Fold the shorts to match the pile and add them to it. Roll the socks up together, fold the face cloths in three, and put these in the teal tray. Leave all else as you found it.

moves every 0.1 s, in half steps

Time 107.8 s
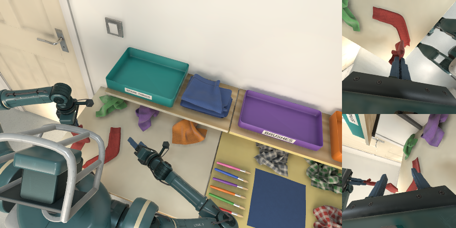C553 R474742391439526575558579519066e563728299 L414723393500600500507500400003e340682386

L514502487
L521502482500502502500
L527502479
L530502476500504500500
L534504476
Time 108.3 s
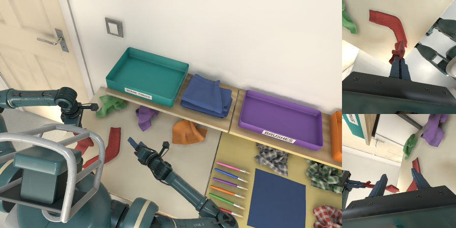C553 R474742391439526575558579519066e563728299 L419723389499600500505500400003e346681390

L536506475
L535510478500502500500
L529518493e527496514
L524528508e520504511
L518534519e512510508
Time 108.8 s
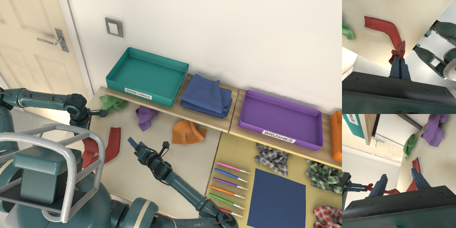C553 R474742391439526575558579520066e563728299 L428727385499600500503500400003e354680394

L514536524e510520508
L510536525e507518507
L510536525
L509536527
L509536527
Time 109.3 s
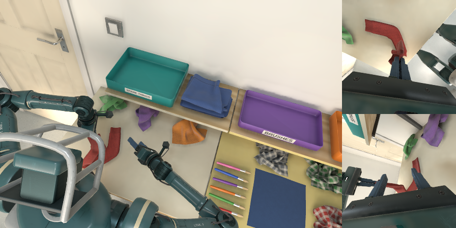C553 R474742391439526575558579520066e563728299 L431737392499600500503500400003e356685395

L507536525
L507536525
L507534525
L507536525
L509536525
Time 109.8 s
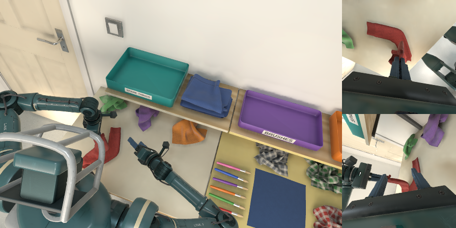C553 R474742391439526575558579519066e563728299 L433747398499600500503500400003e358690397

L509536527
L507534525500500498500
L507536525
L507536525
L509536525
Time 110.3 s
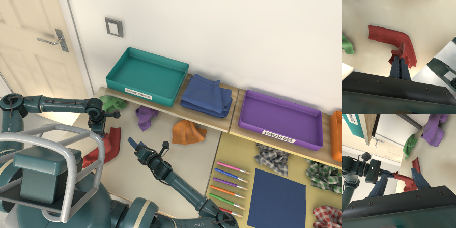C553 R474742391439526575558579519066e563728299 L435756405500600499503499400003e360695398

L507536525e511510504
L507536525
L507536525
L506538523
L504538524
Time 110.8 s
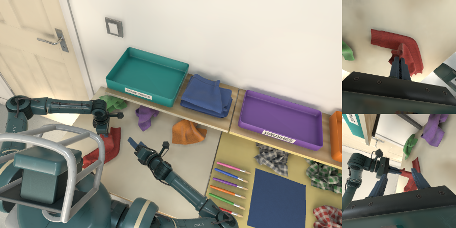C553 R474742391439526575558579519066e563728299 L436766412500600499503499400003e364699399

L506538523
L506538523
L506538523
L504538524
L506538521
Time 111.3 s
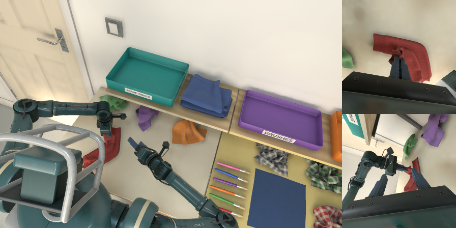C553 R474742391439526575558579519066e563728299 L438777418500600499503499400003e367704399

L506538521
L504538522
L503536518e514510501
L502532514
L504526511
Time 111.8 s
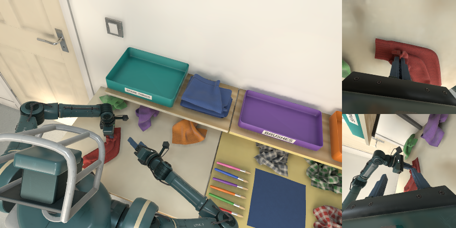C553 R474742391439526575558579519066e563728299 L439786423500600499503499400003e372708400

L501520508
L501512504
hold
hold
hold
L498500502500500500510
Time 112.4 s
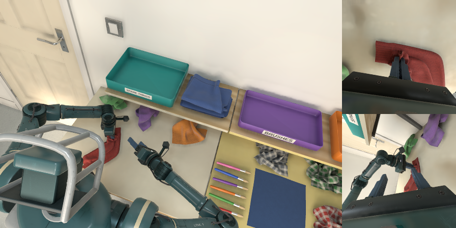C553 R474742391439526575558579520066e563728299 L439789424500600499503499400003e373710400

L499502504500500500511
L499502506
L501502506500500500507
L501502508
L499502506500500500506
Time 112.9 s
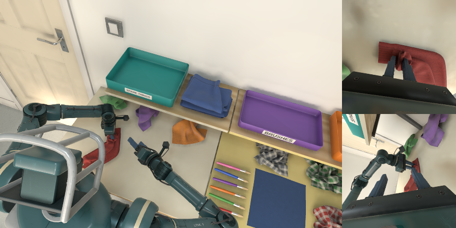C553 R474742391439526575558579520066e563728299 L439790425500600499503499400020e373710400

L499500506
L499500506500500500506
L501500508
L499500506500500500505
L499500506
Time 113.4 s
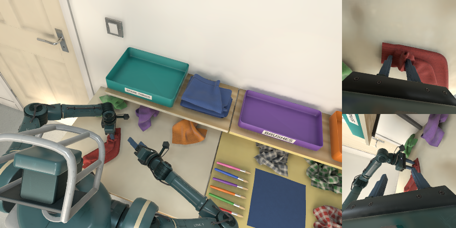C553 R474742391439526575558579519066e563728299 L439790427500600499503499400037e374710400

L499500506502500500506
L501500508
L499500508500500500506
L499500506
L499502506
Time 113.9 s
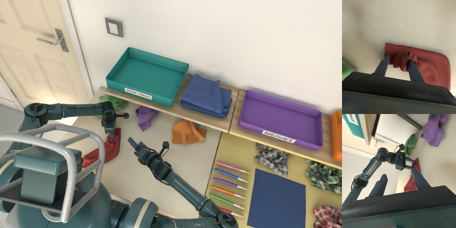C553 R474742391439526575558579519066e563728299 L439790429500600500503500400049e374710400

L501504504
L500506502
L500506500
L500506500
hold
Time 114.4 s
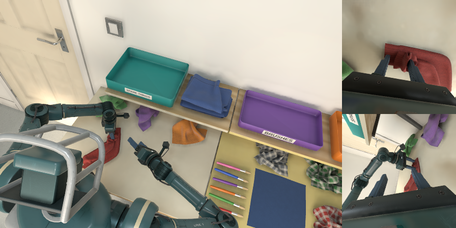C553 R474742391439526575558579520066e563728299 L439790429500600499503499400049e375711400

hold
L500504498500498500494
L499504496500498500489
L499504496
L499504496502500502492
L499504496
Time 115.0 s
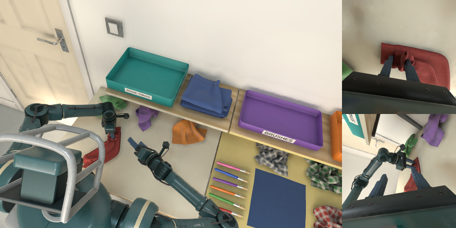C553 R474742391439526575558579520066e563728299 L439790428500600500503500400032e375711400

L499502496500500500495
L499504494500500500500
L499504494500500500494
hold
L497504496500500500495
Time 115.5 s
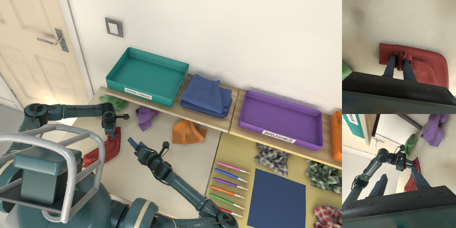C553 R474742391439526575558579520066e563728299 L439790427500600499503499400018e374711400

L499504494
L499504494500500500494
L499504494
L499504494500500502497
L499504494
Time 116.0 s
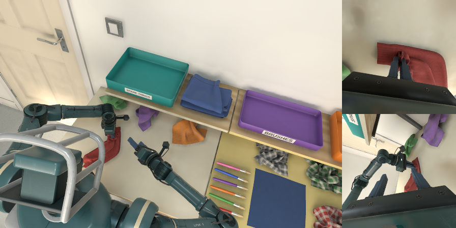C553 R474742391439526575558579520066e563728299 L439790426500600500503500400007e373711399

L499504494500500500495
L499504494
L499504494
hold
hold
hold
